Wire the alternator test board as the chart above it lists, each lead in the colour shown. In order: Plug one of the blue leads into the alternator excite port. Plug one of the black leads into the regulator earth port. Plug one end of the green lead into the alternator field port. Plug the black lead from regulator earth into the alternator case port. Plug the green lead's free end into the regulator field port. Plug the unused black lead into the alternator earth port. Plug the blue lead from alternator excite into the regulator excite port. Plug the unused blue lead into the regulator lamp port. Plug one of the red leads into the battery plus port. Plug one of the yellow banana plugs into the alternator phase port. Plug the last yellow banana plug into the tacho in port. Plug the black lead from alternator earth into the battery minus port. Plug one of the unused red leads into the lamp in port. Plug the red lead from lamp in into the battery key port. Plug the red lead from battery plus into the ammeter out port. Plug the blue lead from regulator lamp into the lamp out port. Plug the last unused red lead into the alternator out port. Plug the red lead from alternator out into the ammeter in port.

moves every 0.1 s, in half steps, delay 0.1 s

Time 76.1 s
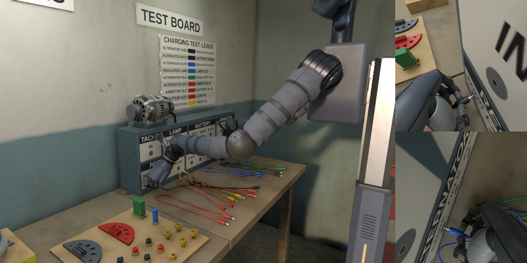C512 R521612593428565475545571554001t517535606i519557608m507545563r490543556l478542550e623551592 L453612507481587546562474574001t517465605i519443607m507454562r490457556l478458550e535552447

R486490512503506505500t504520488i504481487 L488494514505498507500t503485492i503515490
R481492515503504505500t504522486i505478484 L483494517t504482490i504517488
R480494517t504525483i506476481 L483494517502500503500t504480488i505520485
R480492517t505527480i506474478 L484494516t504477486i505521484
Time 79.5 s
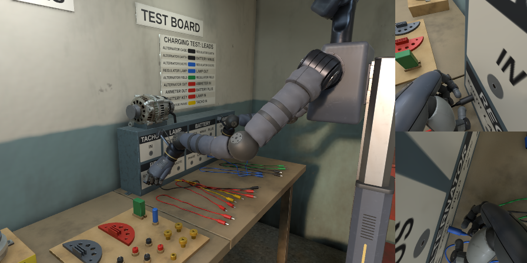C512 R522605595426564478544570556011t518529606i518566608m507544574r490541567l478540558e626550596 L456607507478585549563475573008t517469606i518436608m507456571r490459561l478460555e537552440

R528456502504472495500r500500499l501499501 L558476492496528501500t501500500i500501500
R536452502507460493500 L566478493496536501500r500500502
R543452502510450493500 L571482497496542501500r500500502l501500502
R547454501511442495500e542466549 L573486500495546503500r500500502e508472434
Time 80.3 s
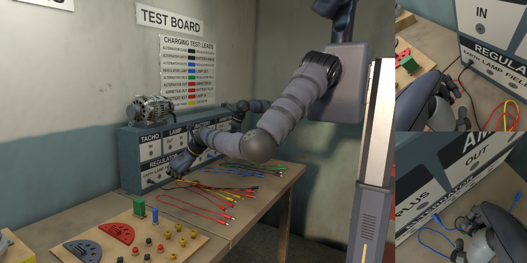C512 R541588595459574447500558582011t518529606i518565608m507544574r490540566l479539559e642539613 L485600506504588547594482527008t518469606i518436608m507456574r490460566l479461559e541543415

R563484500514436500500 L573498510495548503500
R565490499514436502500e557470529 L573500510496548505500
R565496499515434504500 L573500510497548507500
R564500497513434505500 L574502512496548505500
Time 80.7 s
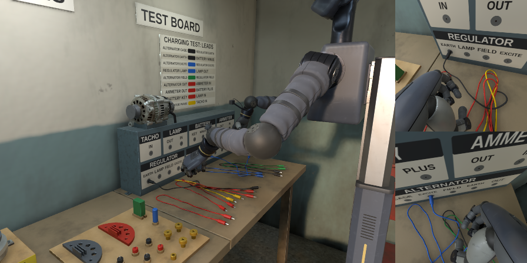C512 R556585595485581443461548578011t518529606i518565608m507544574r490540566l479539559e654533619 L502600507516590541599486493008t518469606i518436608m507456574r490460566l478461560e542538409

R564504497513436505500 L574504512496548505500
R564510497513436508500 L572506513499548506500
R564514497511436509500 L572506513499548506500e493482493
R563518495510436510500 L574508515499548506500e492486499
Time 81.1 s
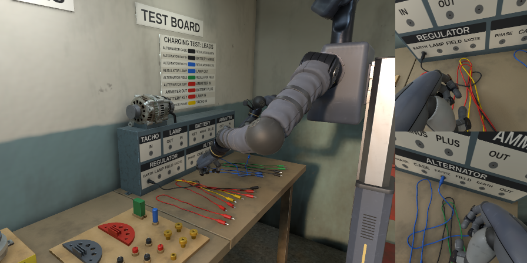C512 R570586594507586450426538555011t518529606i518565608m507544574r490540566l479539559e666529621 L518601510525592532591490459008t518469606i518436608m507456574r490460566l478461560e541535406

R561520494509436513500 L572510516500548507500
R561524494508436514500 L572512516502548506500
R560526495506438513500 L574514515502548506500
R558528496505438514500 L572516516502548506500
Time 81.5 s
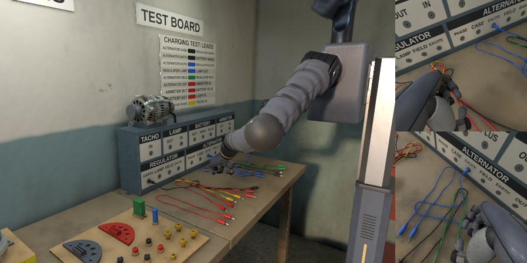C512 R584591593520590462405528517011t518529606i518565608m507544574r490540566l479539559e676525621 L534603512530593522571494430008t518469606i518436608m507456574r490460566l478461560e540534407

R557530494503436515500 L572518516502546506500
R557534494501436516500 L566520515503546505500
R556536493499436516500 L561522514502546503500
R554538494498436514500 L550524512502540503500
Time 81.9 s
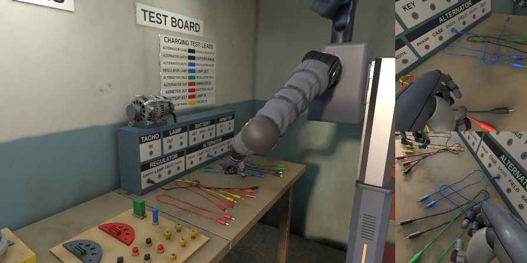C512 R597598592524594474405517472011t518529606i518565608m507544574r490540566l479539559e683525620 L549608515531594513542498409008t518469606i518436608m507456574r490460566l478461560e538536412

R549538493496436515500 L543524509502532503500
R543538492496440515500 L533524506502522503500
R539536493495444513500e495512496 L522520504501516502500
R533532494494454509500e487512499 L514514502
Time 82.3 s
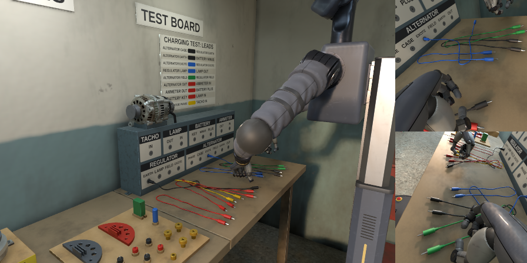C512 R607606591524596483426506433011t518529606i518565608m507544574r490540566l479539559e683528619 L557613517531595507522500402008t518469606i518436608m507456574r490460566l478461560e537539416

R527528496495462506500 L507510503
R519524496496472505500 L503506500500500500500
R514520495498482504500
R510514498
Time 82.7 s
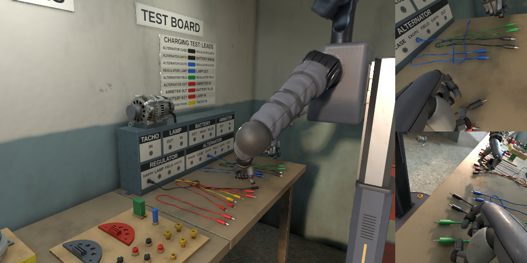C512 R612612590523596485445500417011t518529606i518565608m507544574r490540566l479539559e681530618 L559615517531595506520500402008t518469606i518436608m507456574r490460566l478461560e537540417

R506508498500498500500
hold
R500502500
hold
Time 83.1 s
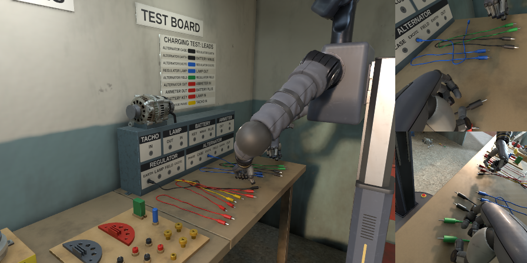C512 R613614590523596485447500416011t518529606i518565608m507544574r490540566l479539559e681531618 L559615517531595506520500402008t518469606i518436608m507456574r490460566l478461560e537540417

hold
R500510500 L506508501500504500500
R502522499 L511520502500506500500
R503530498500502500500 L513528505500506500500
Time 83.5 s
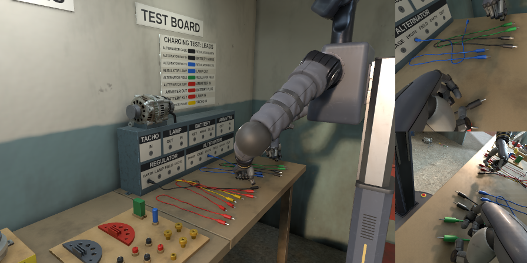C512 R613616590523596485446500416011t518529606i518565608m507544574r490540566l479539559e680532618 L560617517531595505518500402008t518469606i518436608m507456574r490460566l478461560e537541418

R504532499 L515530504502506499500
R506530498500502500500 L513528501
R505526497 L511522502500502500500
R503520498 L508518501
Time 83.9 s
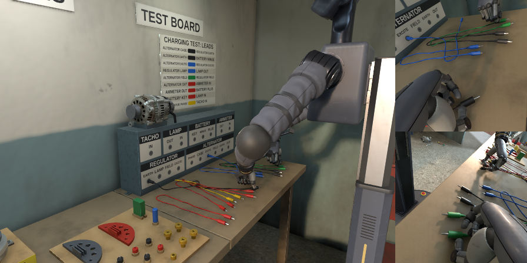C512 R614622590523596485445500416011t518529606i518565608m507544574r490540566l479539559e680535616 L563622518532595505515500401008t518469606i518436608m507456574r490460566l478461560e538544420

R503514498 L504514499
hold
hold
Rt500504500i500496500 Lt500496500i501504500
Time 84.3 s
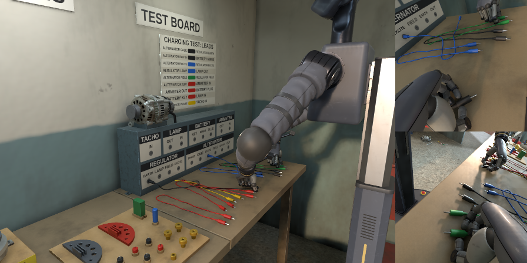C512 R614624589523596485445500416010t518529606i518565608m507544574r490540566l479539559e679536616 L563624518532595505514500401008t518469606i518437608m507456574r490460566l478461560e539545420

Ri500495500 Li501505500
hold
Rt500502500i501495500 Lt499498500i500505500
Ri501495500 Lt500497499i500504498
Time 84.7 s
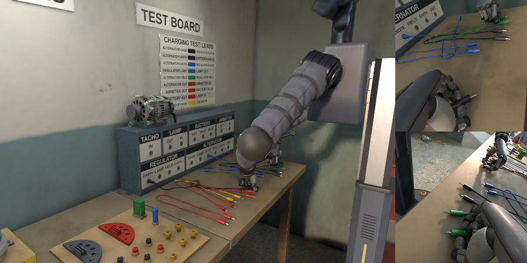C512 R615624589523596485445500416004t518533606i518560608m507544574r490540566l479539559e679536616 L563624518532595505514500401002t518466606i518441608m507456574r490460566l478461560e539545420

Rt500498500i500499500 Lt502487493i503513492m500500498r500500498l501499498
Rt501508496i502492495m500500498r500500498l500500499 Lt503477485i505521484m500500497r500500497
Rt502519489i503483488m500500497r500500497l500500497 Lt503477485m500500497l501500497
Rt503525483i505478483m500500497r500500497l501500497 Lt503480488i500519488m500500497r500500497l501500497
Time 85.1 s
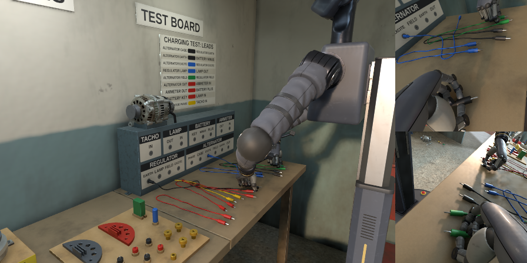C512 R615624589523596485445500416001t518534605i520557606m507544572r490540564l479539558e679536616 L563624518532595505514500401000t517464605i520443606m507456571r490460563l479460557e539545420

Rt502520487i503483488m500500497r500500497 Lt503485492i502515492m500500497r500500497
Rt502518490i503484491m500500497r500500497l501501497 Lt503489494i502511494m500500497r500500497l500500498
Rt500513493i502487494m500500497r500500497 Lm500500497r500500497l500500498
Rt500510495i502489495m500500497r500500497l500500498 Lm500500497l500500498
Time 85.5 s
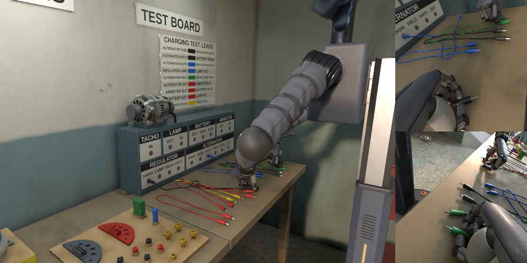C512 R615624589523596485445500416000t519536605i519557607m507544569r490540561l479540554e679536616 L563624518532595505514500401000t517464606i525444607m507456567r491460560l479460554e539545420

Rt500511494m500500497r500501497l500500498 Li496511494m500500497r500499497l500499498
Lm500500497l500499498
R500494500m500500497r500501498l500501498 L500494500
R500486500 L500486500t504488493m500499498r499499499l500499499
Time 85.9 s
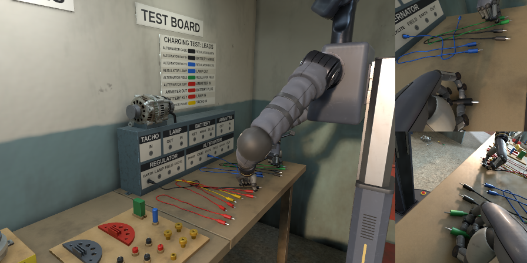C512 R615624589523596485445500416000t518535606i519557607m507544565r490541558l479540552e680536616 L563624518532595505514500401000t516464606i526445607m507456563r491459557l479459552e539545420

R500480500m500501498r499501498l500501499 L501480502
R500476500 L500476500
R500472500 L500472500t505488493i494511493r500498499
R500474500 L500474500
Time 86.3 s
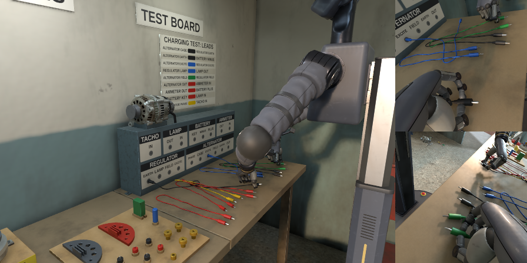C512 R615619589523596485445500416001t518535606i519557607m507545563r490542556l478541551e681533617 L563619518532595505514500401000t517464606i526445607m507455562r490458556l478459551e538543419

R500484500 L500484500
L500494500
hold
Lt505487493i497512493
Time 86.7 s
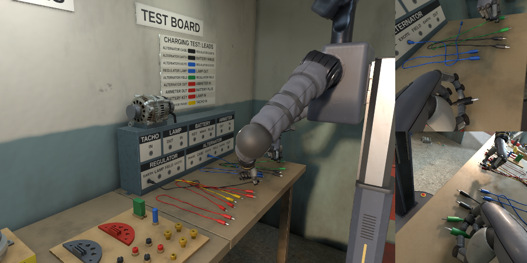C512 R615617589523596485445500416001t518535606i519557607m507545563r490542556l478541551e682532617 L563617518532595505515500401000t518464606i524444607m507455562r490457556l478458551e537542418

L500502500
L500510500
L500518500i500511494
L500524500
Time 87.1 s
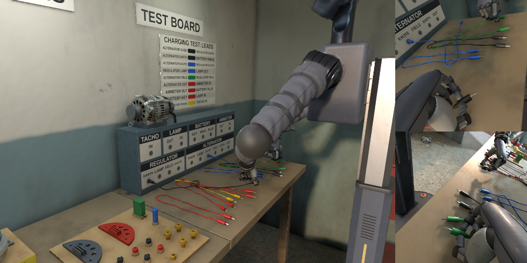C512 R615617589523596485445500416001t518535606i519557607m507545563r490542556l478541551e682532617 L563619518532595505514500401000t521464606i518443608m507455562r490457556l478458551e538543419

L500526500
L500522500
L500516500t501491495i502508495
L500508500t500497499i500503499
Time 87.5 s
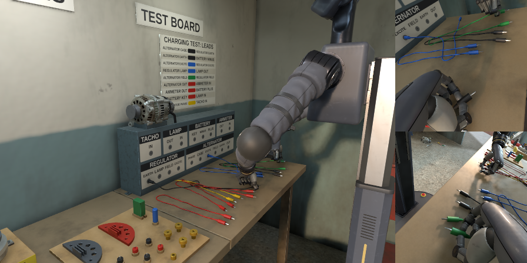C512 R615617589523596485445500416001t518535606i519557607m507545563r490542556l478541551e682532617 L563623518532595505514500401000t522464606i518443608m507455562r490457556l478458551e539545420

Lt500501500i500499500
Lt500502500i500498500
Lt500503500i500497499
Lt500504500i499497499
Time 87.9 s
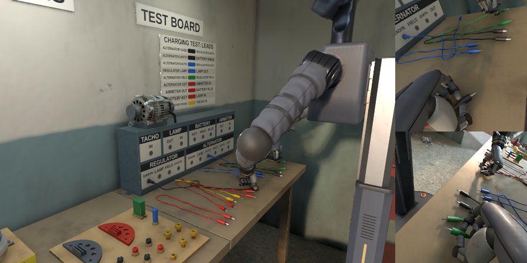C512 R615617589523596485445500416001t518535606i519557607m507545563r490542556l478541551e682532617 L563624518532595505514500401004t522467606i518440608m507455562r490457556l478458551e539545420

Lt498507502i499494500m500501505r500502504l500500503
Lt497504500m500502507l500501503
Lt497502500i500497500m500502508r500502507l501502506
Lt498500499m499500506r500500504
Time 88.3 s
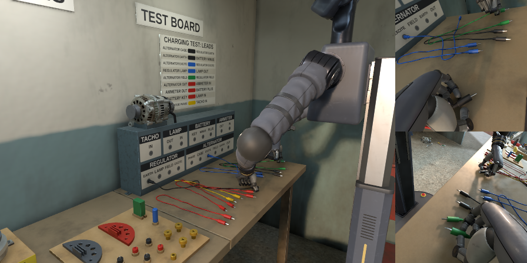C512 R615617589523596485445500416001t518535606i519557607m507545563r490542556l478541551e682532617 L563624518532595505514500401011t519472606i517434608m507457569r490459560l478460555e539545420

Lt498500500m499499505r500500504l500500503
Lm500499503l500500502
Lr500500502
hold
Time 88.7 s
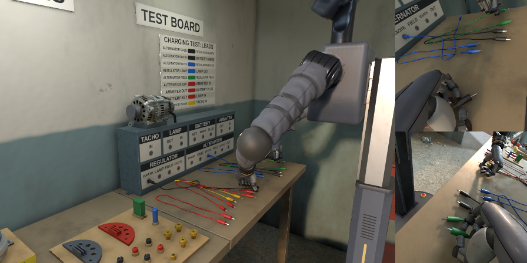C512 R615617589523596485445500416001t518535606i519557607m507545563r490542556l478541551e682532617 L563624518532595505514500401012t517472606i518434608m506456574r490459565l478460559e539545420

Lt500499500i500501500r500501502l500500501
L500496500t500496499i500504498m500500499r500501500
L497492500t500498500i500502500m500500501r500501501
L494486499t500496499i500504499m500500499r500500499l501500499
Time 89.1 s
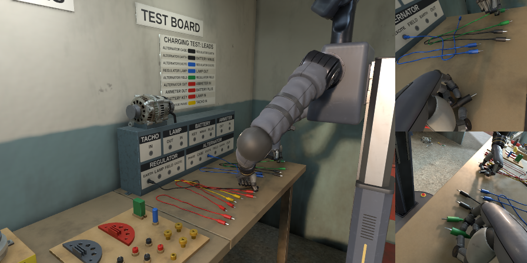C512 R615617589523596485445500416001t518535606i519557607m507545563r490542556l478541551e682532617 L563623518532595505514500401008t517469606i518437607m506456574r490460566l478461559e538544420

L494480499t500500501i500500501m500500501r500500501l501500500e487482499
L492474499e486478498
L489470498e488480494
L492472499t500501500
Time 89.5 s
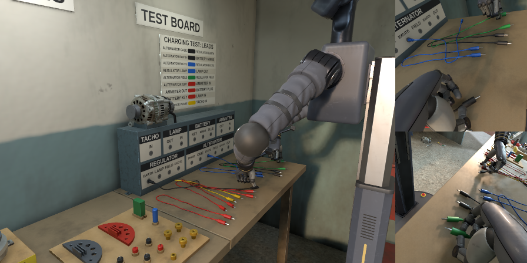C512 R615617589523596485445500416001t518535606i519557607m507545563r490542556l478541551e682532617 L561618518532595505514500401008t517469607i518437608m507456574r490460566l479461559e536541419

L493474500
L494484499
hold
hold
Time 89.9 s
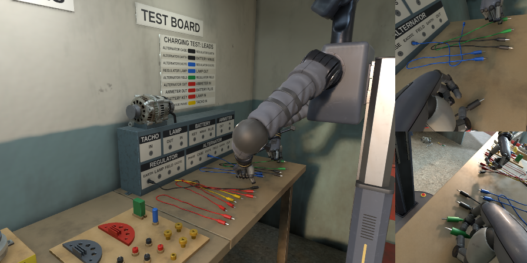C512 R615617589523596485445500416001t518535606i519557607m507545563r490542556l478541551e682532617 L560614518532595505514500401008t517470607i518437608m507456574r490460566l479461559e535539418

hold
L503510500500498500500
L507522503499496498500
L511530502499494498500
L511532502500494500500
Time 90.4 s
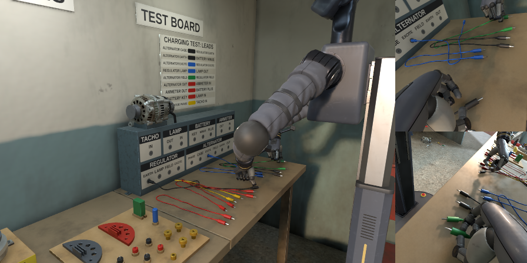C512 R615617589523596485445500416001t518535606i519557607m507545563r490542556l478541551e682532617 L561618518533594505517500401008t517470607i518437608m507456574r490460567l479461559e537541419

L511532502
L509526503500498500500
L506518501500498500500
L504512502
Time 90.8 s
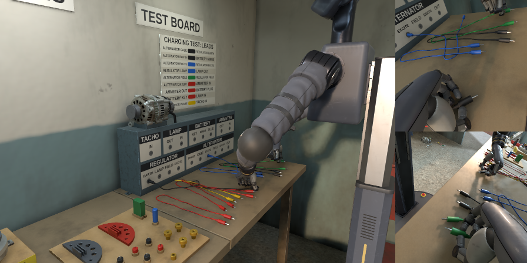C512 R615617589523596485445500416001t518535606i519557607m507545563r490542556l478541551e682532617 L563624519533594506519499402008t517470607i518437608m507456574r490460567l479461559e539545420

hold
L502504499
Lt500496500i500504500
Lt500495500i500505500
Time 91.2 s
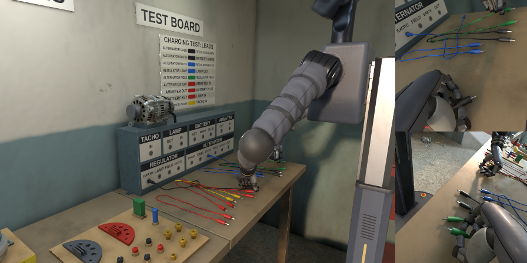C512 R615617589523596485445500416001t518535606i519557607m507545563r490542556l478541551e682532617 L563624519532594506519500402007t518469606i518438608m507456574r490460567l479461559e540546420

hold
Li501505500
Lt500498498i501504498m500500499r500500499
Lt502487492i503514491m500500497r500500497l500500498
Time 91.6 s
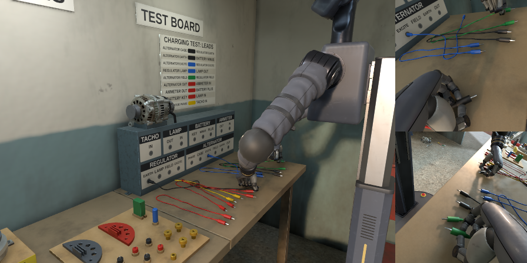C512 R615617589523596485445500416001t518535606i519557607m507545563r490542556l478541551e682532617 L564624519532594506519500402002t518466606i519442608m507456574r490460566l479461559e540546420

Lt503478485i505521484
Lt503476485i505522484m500500497r500500497l500500497
L499502498t503477486i505521486m500500497r500500497
Lt503476484i505523484m500500497r500500497l501500498
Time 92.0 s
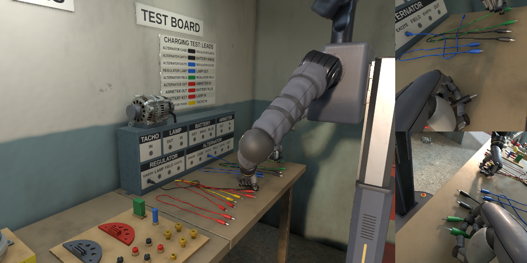C512 R615617589523596485445500416001t518535606i519557607m507545563r490542556l478541551e682532617 L564624519532594506519500402000t518464605i519443606m507456570r490460562l479460556e540546420

Lm500500497r500500497l501499498
Lt503476483m500500497r500500497l500499498
Li505523483m500500497l500500498
Lm500500497r500499497l500500498
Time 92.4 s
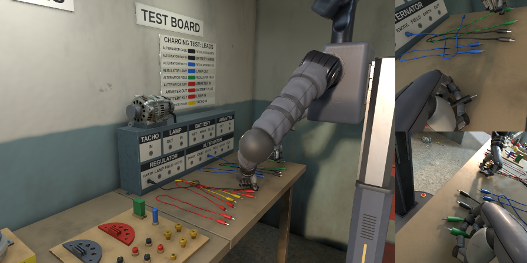C512 R615617589523596485445500416001t518535606i519557607m507545563r490542556l478541551e682532617 L564624519532594506519500402000t518464605i519443607m507456566r491460559l479460554e540546420

hold
L500496500m500499498l500499498
L500490500m500499498r499499499
L500480500t503477484i505522483
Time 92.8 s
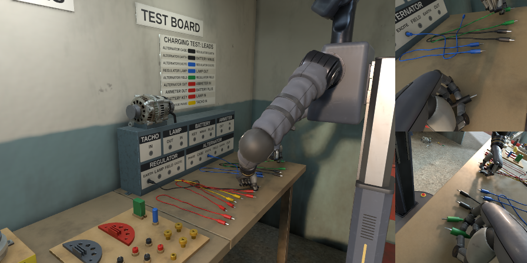C512 R615617589523596485445500416001t518535606i519557607m507545563r490542556l478541551e682532617 L564623519532594506519499402000t518463605i519443607m507455563r490459557l479459551e540546420

L500474500t502481488i504519487m500499498r499499499l500499499
L500472500t502485491i503516490m500499498r500499498l500499498
L500474500t501490494i502512493
L500484500r500498499
